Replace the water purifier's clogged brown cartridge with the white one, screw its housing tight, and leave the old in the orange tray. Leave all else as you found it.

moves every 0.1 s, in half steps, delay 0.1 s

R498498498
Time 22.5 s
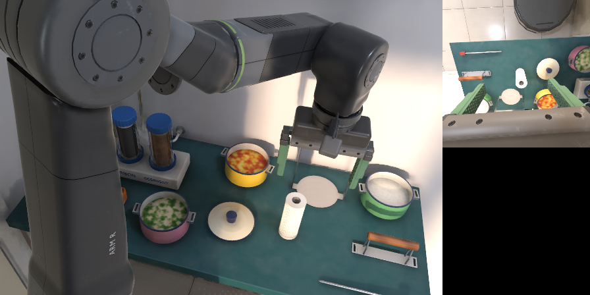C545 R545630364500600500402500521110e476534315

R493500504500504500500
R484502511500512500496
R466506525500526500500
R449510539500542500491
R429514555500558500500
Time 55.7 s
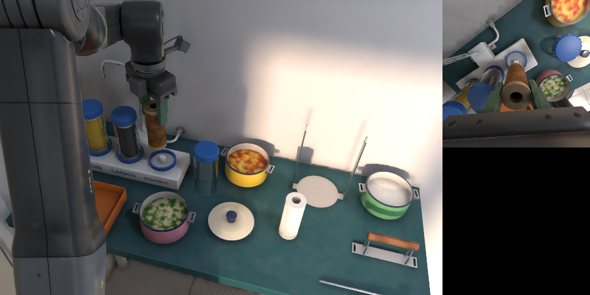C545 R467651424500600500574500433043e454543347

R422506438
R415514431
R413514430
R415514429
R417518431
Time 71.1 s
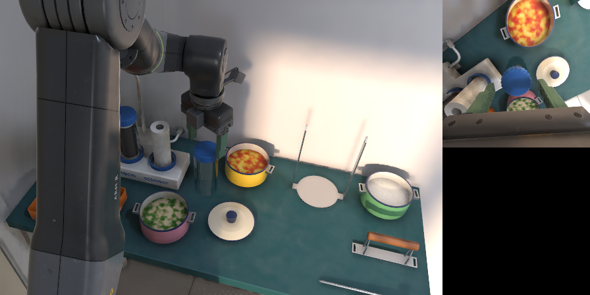C545 R497666415500600500574500433076e468547351

R500546498
R500532498
R500520498500500500460
R500508498502500500460
R500502498502500500460
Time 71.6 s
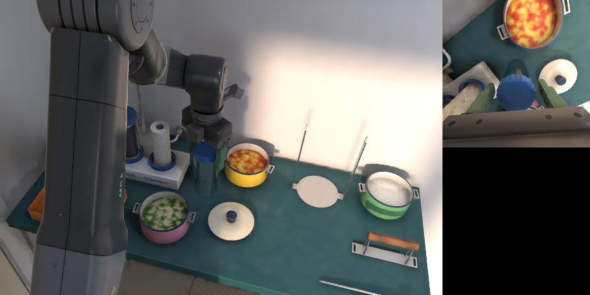C545 R498674415500600500574500433076e469550356

R500498498500500500500
R500498498500500500460
R500498498500500500490
R500496498500500500490
R500488498500500500490
R500478498
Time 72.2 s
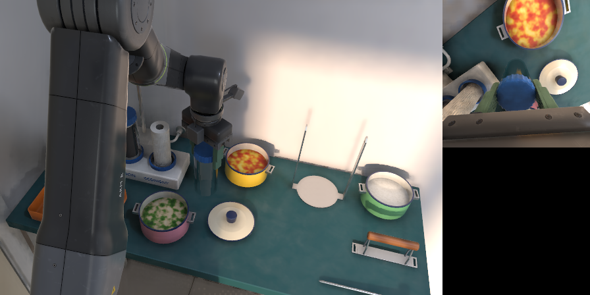C545 R498674415500600500574500433058e469550356

R500458498
R500436500
R500414498
R498400498
R494392501
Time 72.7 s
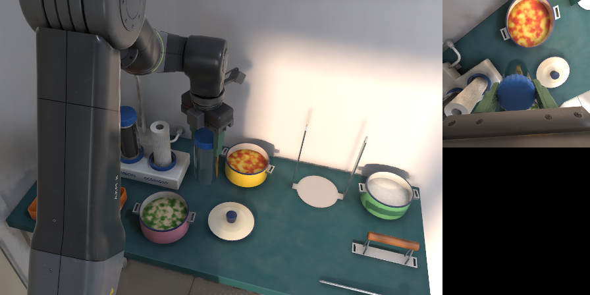C545 R498661415500600500574500433058e468545348

R487392505
R471400510500496500500
R454410517
R434434525500494500500
R420456530500492500500
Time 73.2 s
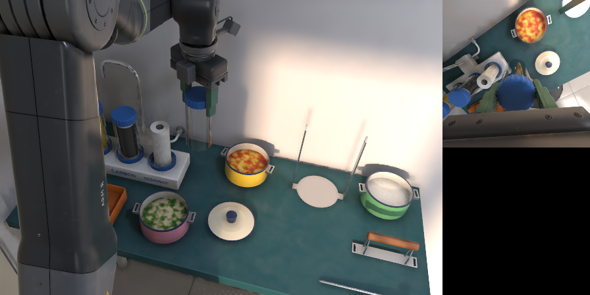C545 R492634417500600500575500434058e463539337

R418474531500492500500
R426486529500494502500
R443500522500496502500
R460510514500496500500
R477514507
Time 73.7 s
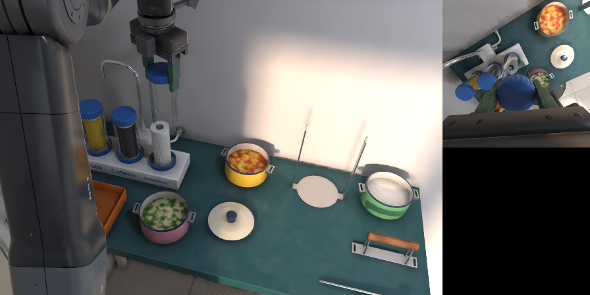C545 R472628426500600500579500439058e456540340

R490514502
R500508498
R502502498
hold
hold
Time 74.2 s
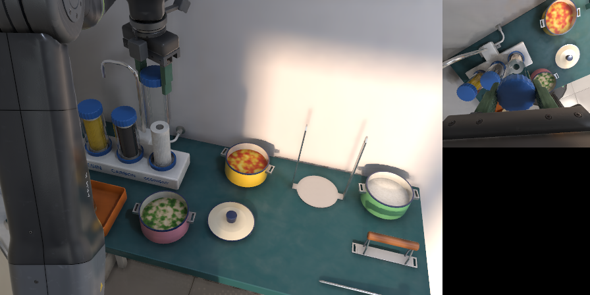C545 R470631427500600500580500440058e456540341

R502506498
R502514498
R500520498
R500524498
R499534496
R501548496
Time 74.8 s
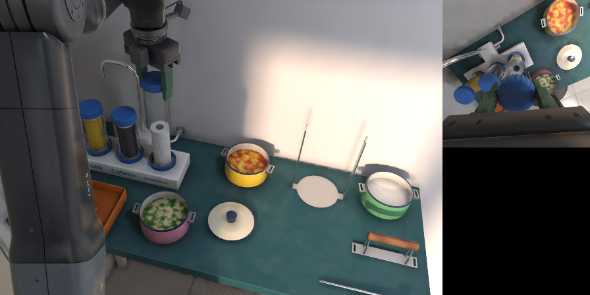C545 R470635427500600500580500440058e456541342

R502566498
R500578498
R500574498
R500564498
R502546498
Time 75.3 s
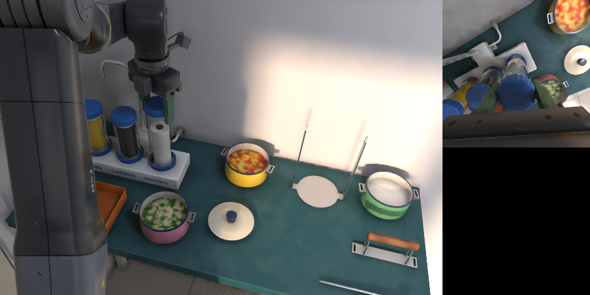C545 R470653427500600500580500440058e455545349

R500528498
R499518496
R500514498500502500500
R502506498500518500500
R501502496500536500500
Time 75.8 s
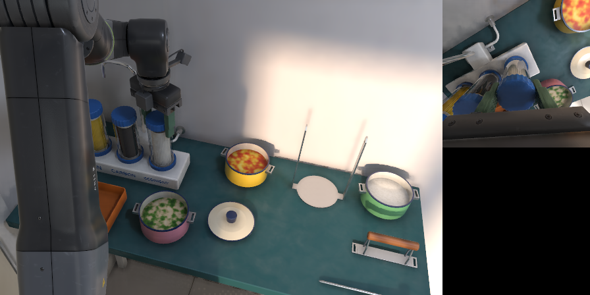C545 R470662427500600500580500440058e455547354

R501502496500556500500
R501502496500576500500
R499502496500598500500
R501502496500612500500
R501502496500620500500
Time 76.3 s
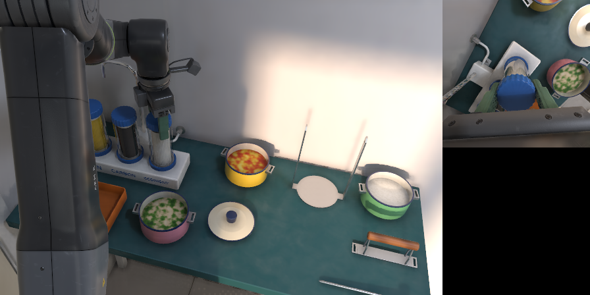C545 R470662427500600500533500406058e455547354

R501502496500622500500
R501502496500624500500
R501502496500624500500
R501502496500622500500
R501502496500622500500
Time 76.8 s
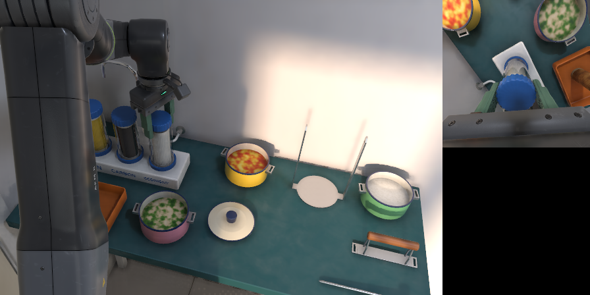C545 R470662427500600500430500429058e455548354

R501502496500622500500
R501502496500622500500
R499502496500624500500
R499502496500624500500
R499502496500622500500
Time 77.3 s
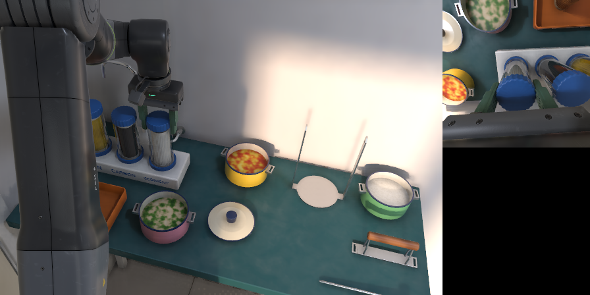C545 R470662427500600500405500532058e455548354

R499502496500622500500
R499502496500622500500
R499502496500622500500
R499502496500624500500
R499500496500624500500
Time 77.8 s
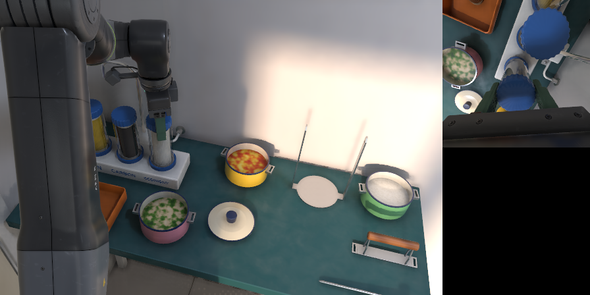C545 R470662427500600500498500600058e455548354

R499500496500622500500
R499500496500614500500
R499500496500574500500
hold
hold
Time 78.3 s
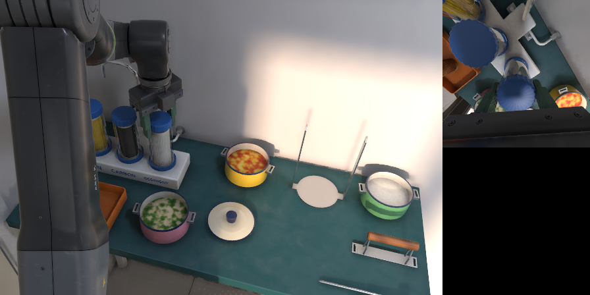C545 R470662427500600500575500566058e455548354

hold
R500498498
hold
hold
hold
R500498498500500500510
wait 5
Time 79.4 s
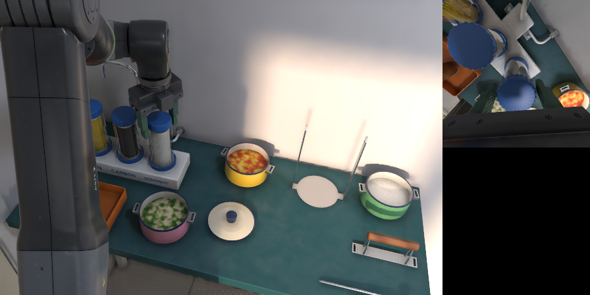C545 R470662427500600500576500565068e455548354

R502500498500482500500
R502500498500436500500
R499500496500398500500
R499500496500382500500
R500498498500378500500
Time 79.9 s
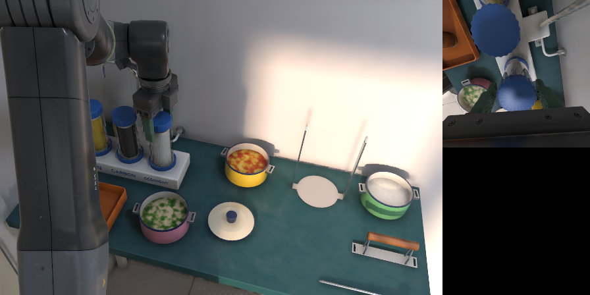C545 R470663426500600500534500594068e455548354

R500498500500378500500
R500498498500378500500
R502498498500378500500
R502498498500380500500
R500500498500380500500
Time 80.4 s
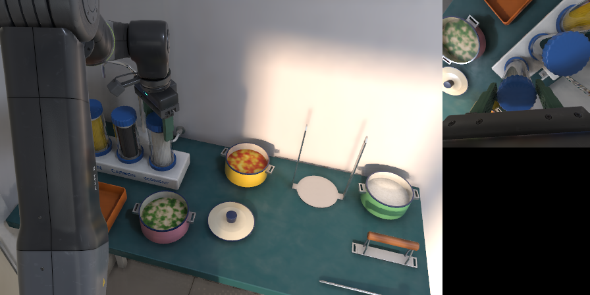C545 R470662426500600500422500562068e455548354

R500500498500378500500
R500498498500378500500
R502498498500380500500
R502498498500380500500
R500498498500378500500
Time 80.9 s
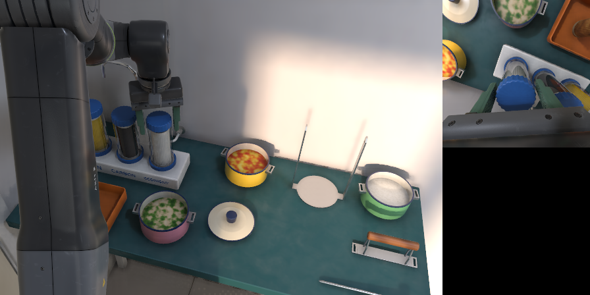C545 R470663426500600500405500467068e455548354

R500498498500378500500
R500500498500378500500
R502500498500378500500
R500498498502378500500
R500498498502380500500
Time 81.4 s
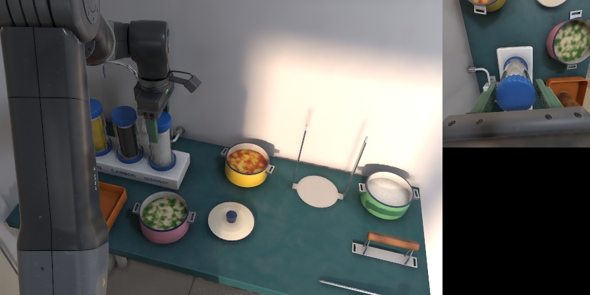C545 R470663426500600500489500401068e455548354

R500498498500380500500
R502498498500378500500
R502498498500396500460
R500498498500444500460
R500500500500484500460
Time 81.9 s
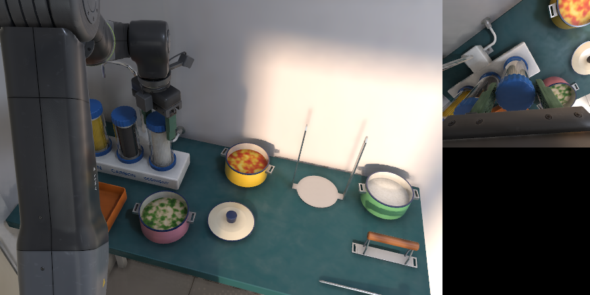C545 R470662426500600500579500438068e455548354

R500500498500498500460
R502500498500500500490
R502500498500500500490
R502500498500520500490
R502500498500566500500
R502500498500604500500
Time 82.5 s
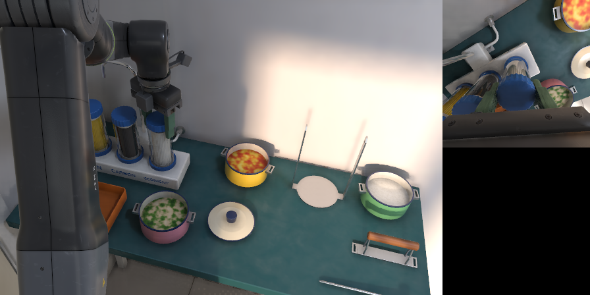C545 R470662427500600500577500436057e455548354

R502500498500618500500
R502500498500622500500
R502500498500622500500
R501500496500622500500
R501500496500622500500
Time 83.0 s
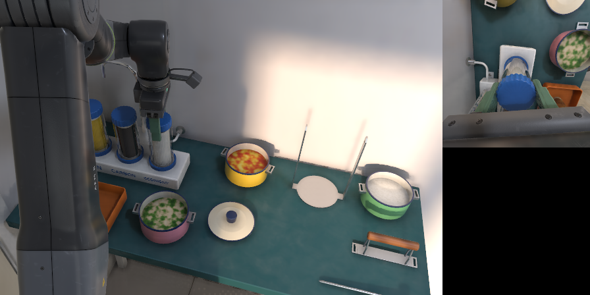C545 R469663427500600500483500401057e455548354

R501500496500622500500
R501500496500622500500
R501500494500622500500
R501500494500622500500
R501500494500622500500
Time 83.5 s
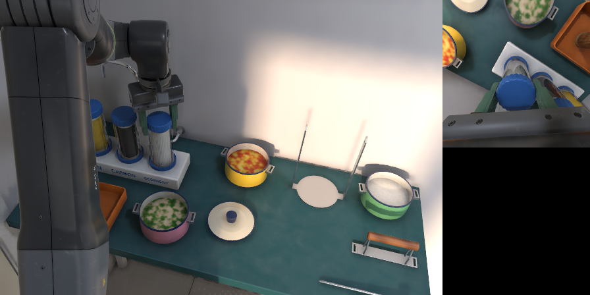C545 R470663427500600500404500472057e455548354

R501500494500622500500
R501500494500622500500
R499500494500622500500
R499500494500622500500
R499500494500622500500
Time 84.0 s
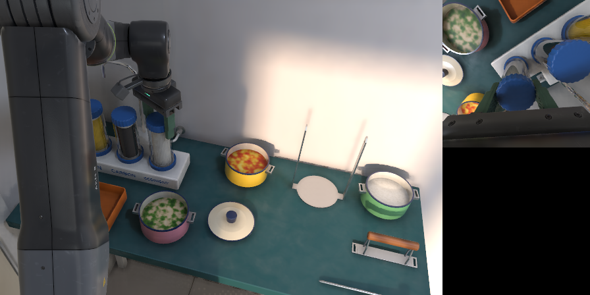C545 R470663427500600500433500575057e455548354

R499500494500622500500
R499500496500622500500
R497500496500622500500
R497500496500622500500
R497500496500602500500
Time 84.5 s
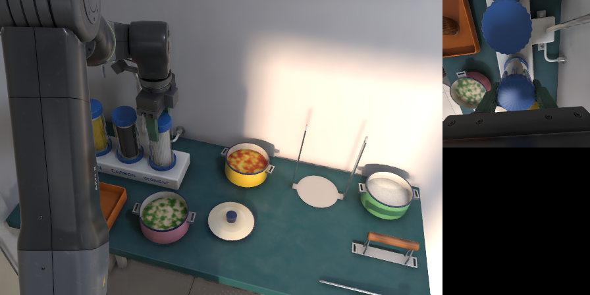C545 R470663427500600500549500587057e455548354

R497500496500556500500
R500500498500518500500
hold
hold
R498500498500500500511
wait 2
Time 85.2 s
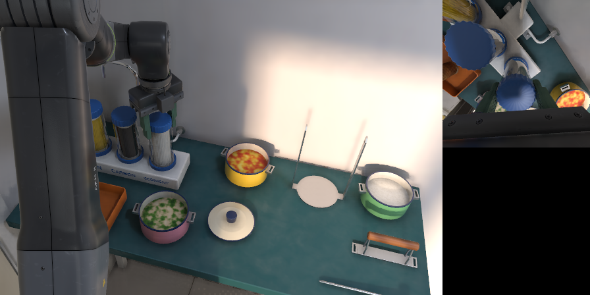C545 R470663427500600500577500564057e455548354

hold
hold
R502498498
R502498498500480500500
R502498498500434500500
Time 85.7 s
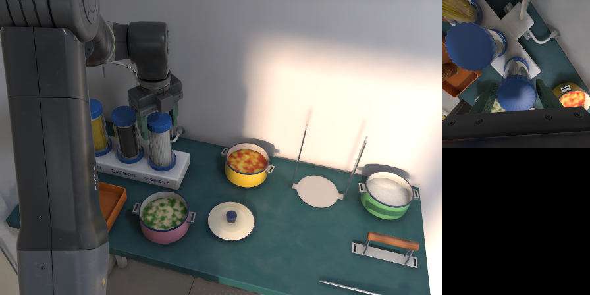C545 R470663427500600500576500565068e455548355

R500498498500396500500
R500498498500382500500
R500498498500380500500
R500498498500378500500
R500498498500378500500
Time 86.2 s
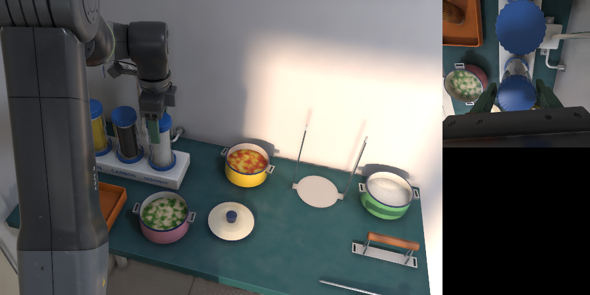C545 R470663427500600500500500600068e455548354

R502500498500378500500
R502500498500380500500
R502498498500380500500
R500498498500378500500
R500498498500378500500
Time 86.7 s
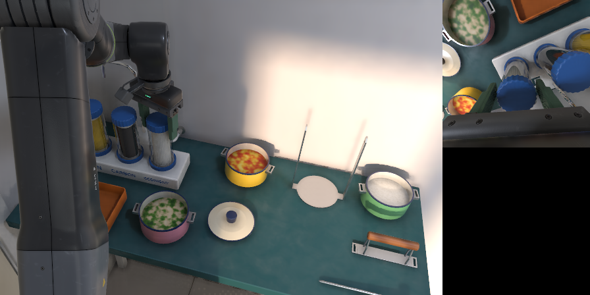C545 R470663427500600500410500544068e455548354

R500498498500378500500
R500498498500380500500
R502498498500380500500
R502500498500378500500
R500500498500378500500
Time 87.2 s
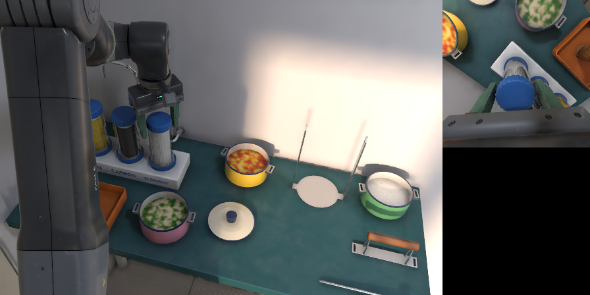C545 R470663426500600500422500438068e456548354

R500498498500378500500
R500498498502378500500
R502498498502380500500
R502498498500380500500
R500498498500378500500
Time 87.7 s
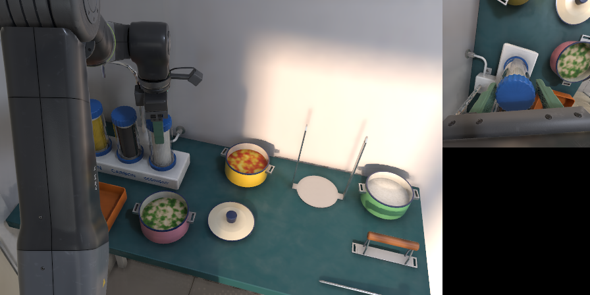C545 R470663426500600500533500406068e456548354

R500500498502396500460
R500500498502444500460
R500498498500484500460
R500498498500498500460
R502498498500500500490
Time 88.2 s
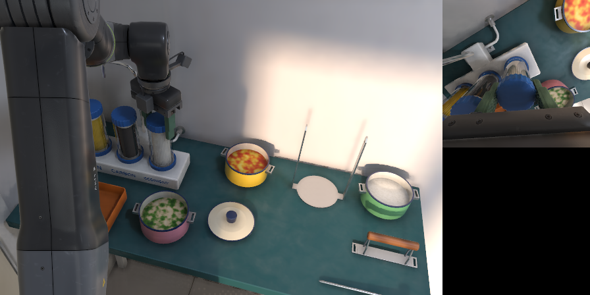C545 R470663427500600500580500440058e455548354

R502498498500500500490
R502498498500520500490
R502498498500566500500
R502498498500604500500
R502498498500618500500
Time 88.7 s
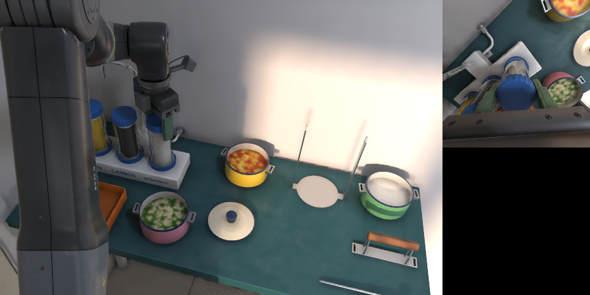C545 R469663427500600500558500418058e455548354

R502498498500622500500
R502498498500622500500
R501498496500622500500
R501498496500622500500
R501498496500622500500
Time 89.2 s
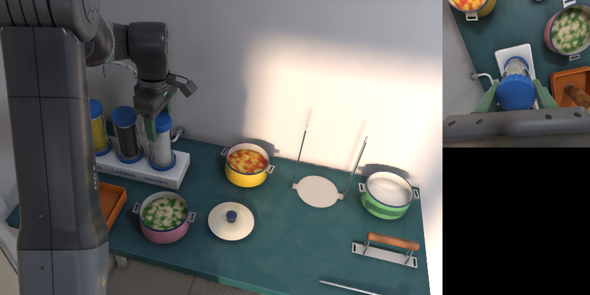C545 R469663427500600500452500412058e455548354

R501498496500622502500
R501498494500622502500
R501498494500622502500
R501498494500622502500
R501498494500622502500
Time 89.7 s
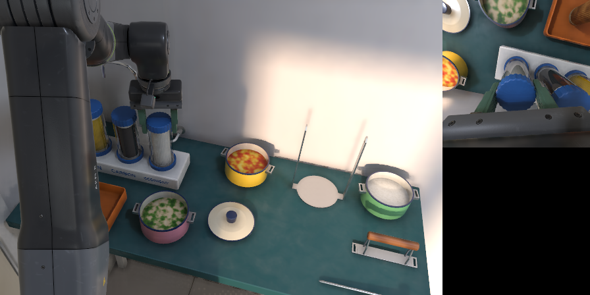C545 R470664427500600500400500505058e455548355

R499498494500622502500
R499498494500622500500
R499498494500624500500
R499498494502624500500
R499498494502622500500
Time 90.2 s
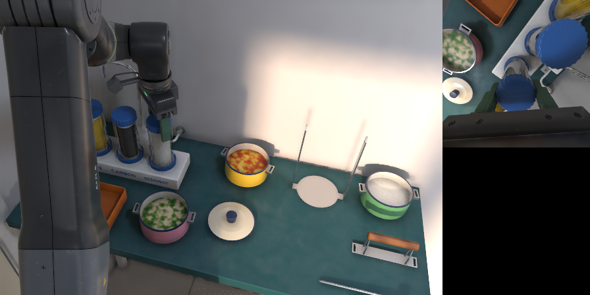C545 R470664427500600500462500592058e455548355

R499498496502622500500
R497498496502622500500
R497498496502622500500
R497498496502604500500
R498498498502558500500
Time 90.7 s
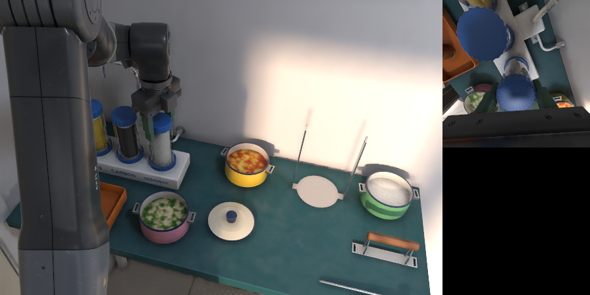C545 R470664426500600500566500575058e456548355

hold
R500498498
hold
R500498498500500500510
hold
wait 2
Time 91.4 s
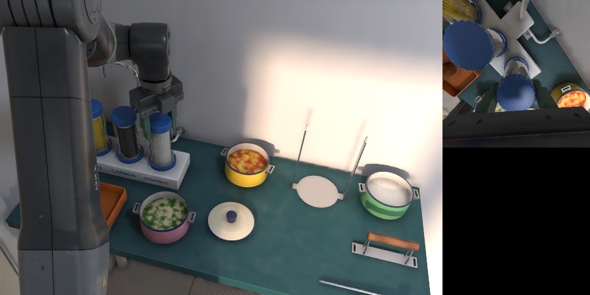C545 R470664426500600500577500564068e456548355

R500498498502482500500
R500498498502440500500
R500498498500404500500
R500500498500390500500
R500500498500386500500
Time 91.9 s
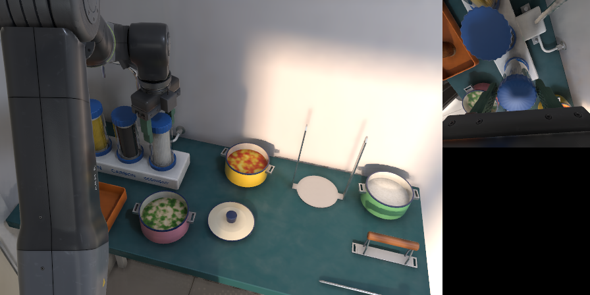C545 R470664426500600500546500589068e455548355

R502498498500386500500
R502498498500386500500
R500498498500388500500
R500498498500388500500
R500498498500386500500
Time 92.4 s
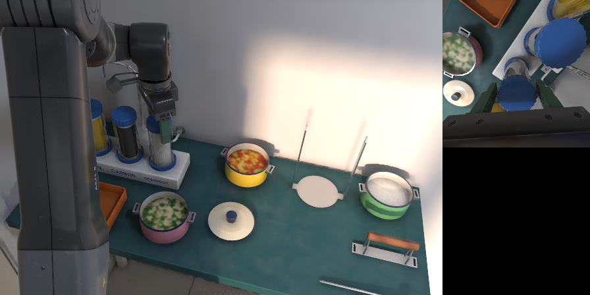C545 R470664426500600500446500584068e455548355

R502500498500386500500
R500500498500388500500
R500498498502388500500
R500498498502386500500
R502498498500386500500
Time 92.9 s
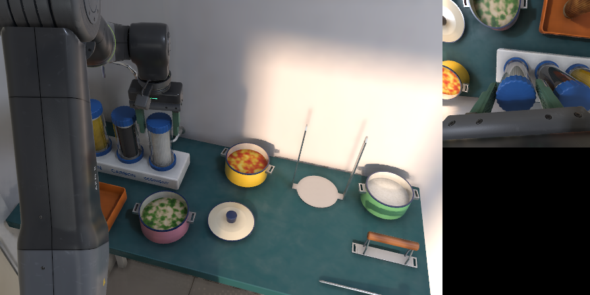C545 R470664426500600500401500485068e455548354

R502498498500388500500
R500498498500388500500
R500498498500386498500
R500500498500386498500
R500500498500388500500
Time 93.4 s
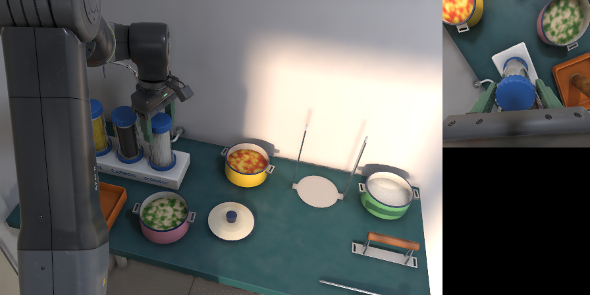C545 R470664426500600500454500411068e455548355

R502498498500404502492
R502498498502446500500
R500498498502484500500
R500498498
hold
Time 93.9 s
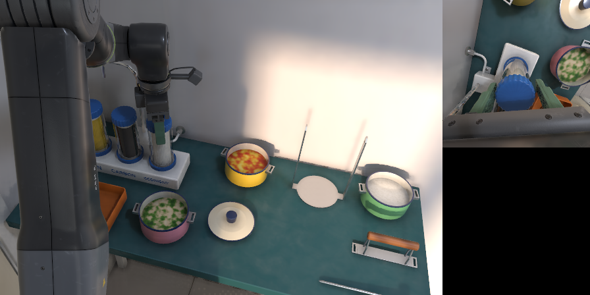C545 R470664426500600500518500402068e455548354

R502500498500500500492
hold
hold
R501500496500518500500
R501500496500562500492
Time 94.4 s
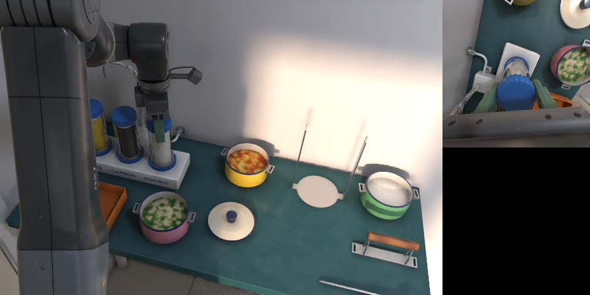C545 R470664427500600500518500402057e455548355

R501500496500598500500
R501500496500614500500
R501500496500616500500
R501500496500616500500
R501500496500616502500
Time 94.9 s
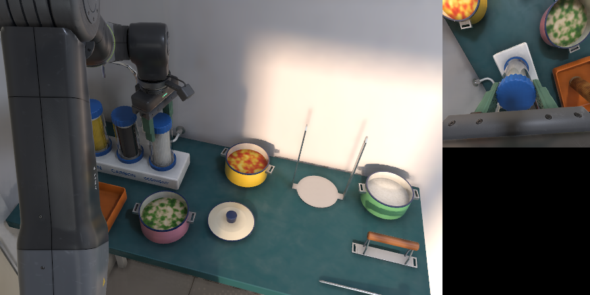C545 R470664427500600500440500420057e455548355

R501500496500618502500
R501500496500618502500
R501500494500616502500
R499500494500616502500
R499500494500616502500
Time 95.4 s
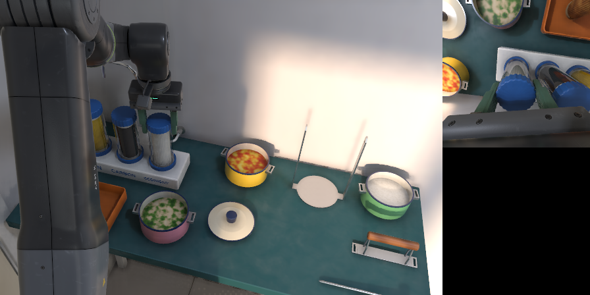C545 R470664427501600500403500523057e455548355

R499500494500616502500
R499500494500616502500
R499500496500618502500
R499500496500618502500
R499500496500616502500
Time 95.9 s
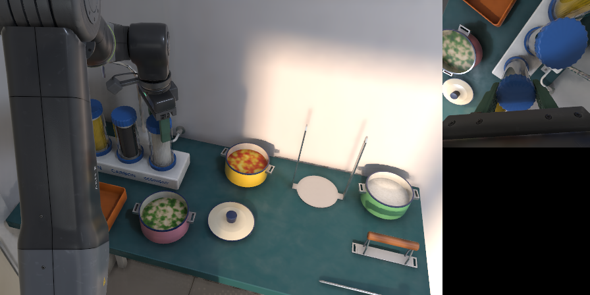C545 R470664427501600500463500593057e455548355

R499500496502616502500
R499500496502610502500
R499500496502590502500
R499500496502570500500
R499500496502552500500
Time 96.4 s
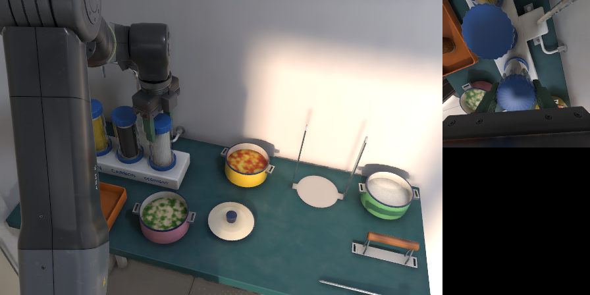C545 R470664427500600499556500583057e455548355

R499500496502536500500
R499500496500522500500
R499500496500516500500
hold
hold
